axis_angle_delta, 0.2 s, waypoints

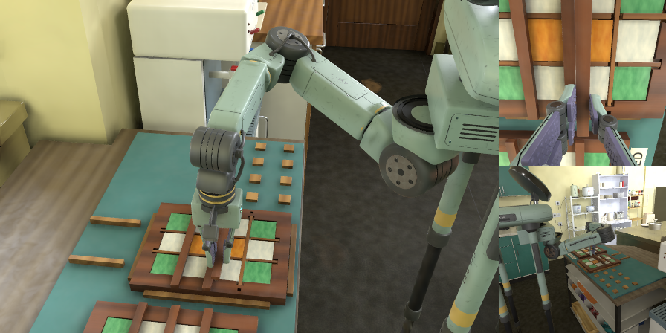R 580 162 848, 1 -1 -100, -100 -7 -1, 15. Base. Camera 401 808 1557, 15 -79 -60, -98 -18 0

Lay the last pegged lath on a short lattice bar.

position: -3.5 -0.2 -0.6; rotation: -0.03 1.00 0.01 0.6; gripper: 0.0
base: 0.0 0.0 0.0
